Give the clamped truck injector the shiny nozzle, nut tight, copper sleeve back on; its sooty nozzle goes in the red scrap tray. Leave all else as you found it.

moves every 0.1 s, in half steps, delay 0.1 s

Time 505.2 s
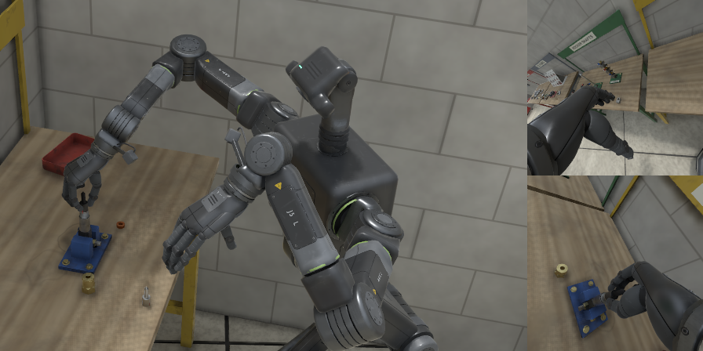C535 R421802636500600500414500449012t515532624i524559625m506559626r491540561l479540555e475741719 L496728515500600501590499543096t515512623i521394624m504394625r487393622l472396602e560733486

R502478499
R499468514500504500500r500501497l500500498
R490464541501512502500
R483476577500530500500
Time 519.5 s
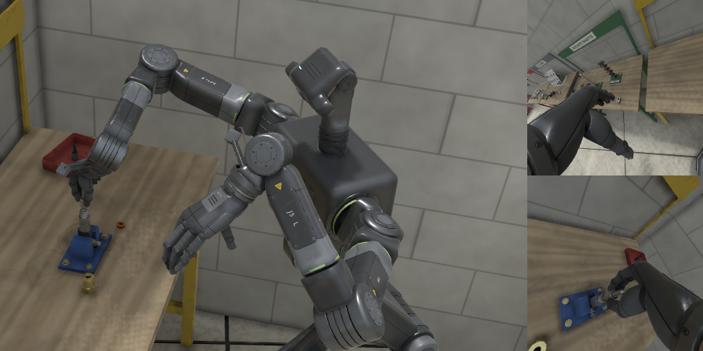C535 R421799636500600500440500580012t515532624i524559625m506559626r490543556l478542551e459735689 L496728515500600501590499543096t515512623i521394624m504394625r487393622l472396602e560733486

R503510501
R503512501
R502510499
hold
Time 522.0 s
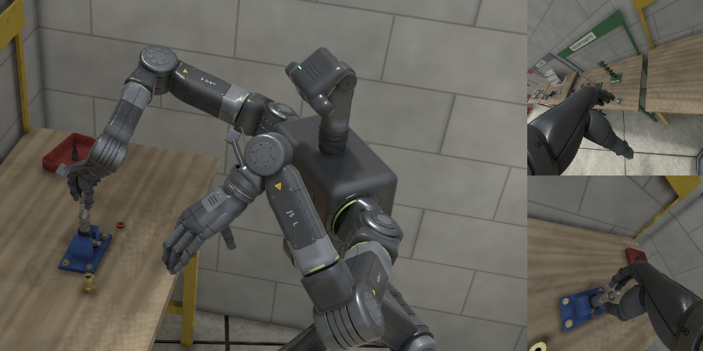C535 R421798636500600500440500580033t515522625i524570625m507571626r490541558l478540553e459735690 L496728515500600501590499543096t515512623i521394624m504394625r487393622l472396602e560733486

R506418486500482500500l501499504e517442498
R509438466500466500500r500500502l501499504
R518480436500446500500
R523520411500430500500r500500502
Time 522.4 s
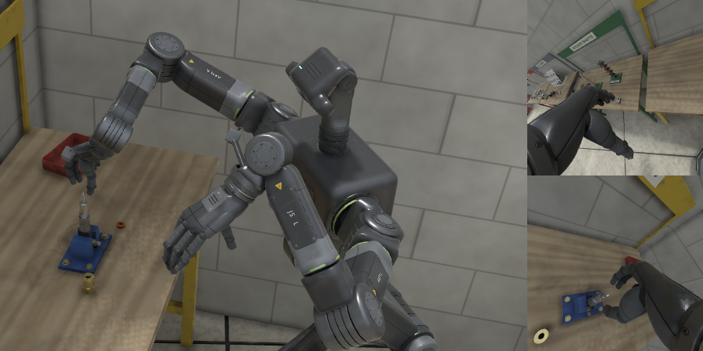C535 R422785632500600500429500570042t515518625i524575625m507575626r490540563l479539558e461727690 L497728515500600501590500543096t515512623i521394624m504394625r487393622l472396602e560733486

R526558400500422500500r500500502
R524578405500422500500
R524596417500420500500r500500502l500500501
R519602431498420501500
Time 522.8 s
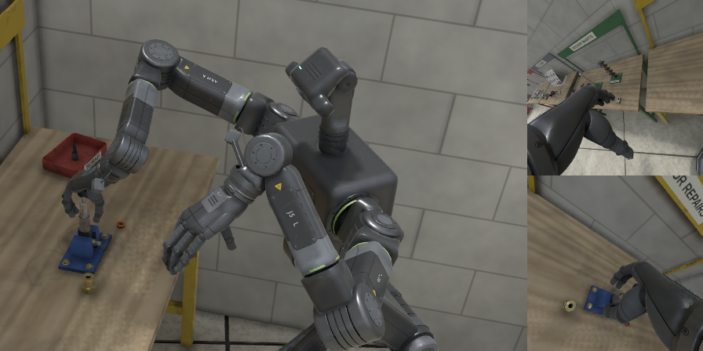C535 R426796614500600501404500527042t515518625i524575625m507575626r491540565l479539559e459729685 L496728515500600501590499543096t515512623i521394624m504394625r487393622l472396602e560733486

R516604449498422501500
R512602464497426499500
R507592480497442499500
R504580491498460501500
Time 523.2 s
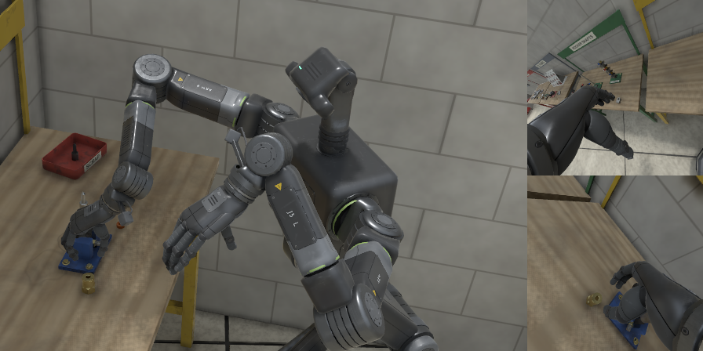C535 R429816604500600501403501477042t515518625i524575625m507575626r491540566l479539560e456739684 L496728515500600501590499543096t515512623i521394624m504394625r487393622l472396602e560733486

R501554497498478501500
R501526502
hold
hold
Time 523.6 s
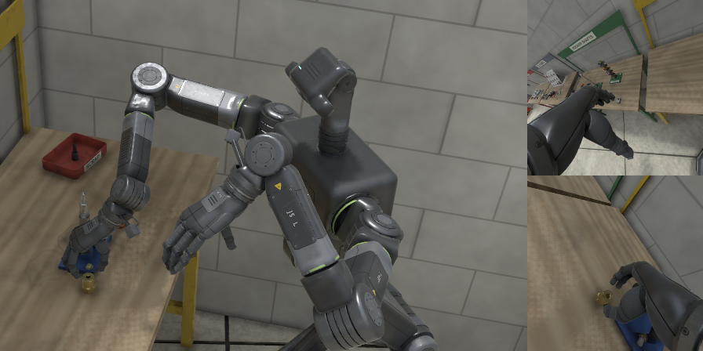C535 R429825603500600500407500464042t515518625i524575625m507575626r491540566l479539560e456745685 L496728515500600501590499543096t515512623i521394624m504394625r487393622l472396602e560733486

hold
R500510500t500504499i499497500m500496499
R500524500t500506499i499495500m500494499
R500534500t500505500
R500534500t500503500i500495500m500495500
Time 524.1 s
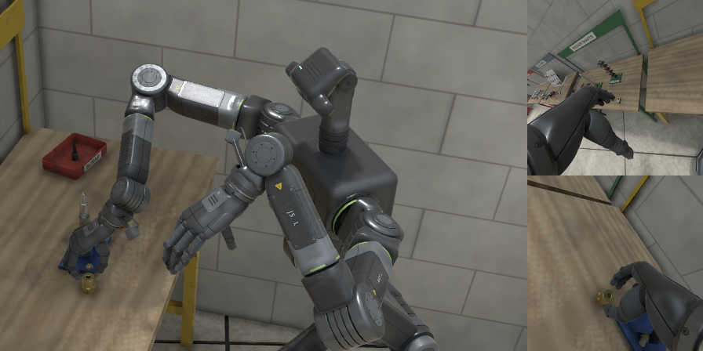C535 R429827603500600500407500464036t515521624i524573625m507572625r491540566l479539560e455747685 L496728515500600501590499543096t515512623i521394624m504394625r487393622l472396602e560733486

R501528502t500503500i500496500m500496500
R501518502t500504500i500495500m500496500
R501508502i500495500m500496500
Rt500503500i500495500m500496500
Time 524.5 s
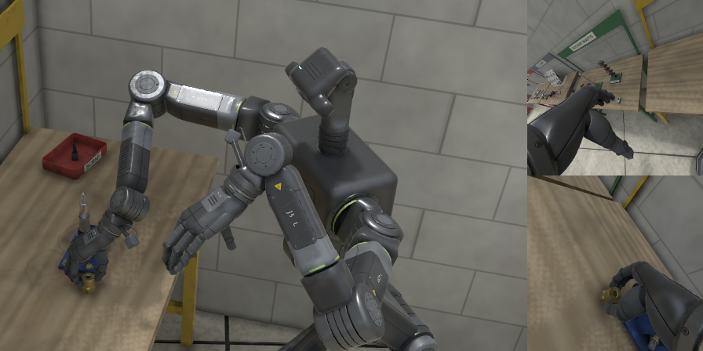C535 R429833603500600500407500464027t515525624i523567625m507567625r491540566l479539560e455750684 L496728515500600501590499543096t515512623i521394624m504394625r487393622l472396602e560733486

Rt500502500i500499500m500499500
Rt500508498i500498499m500498499r499500499l500501498
Rt501514496i499496498m499496498r500500497l501500497
Rt501515496i499494498m499495498l501500497
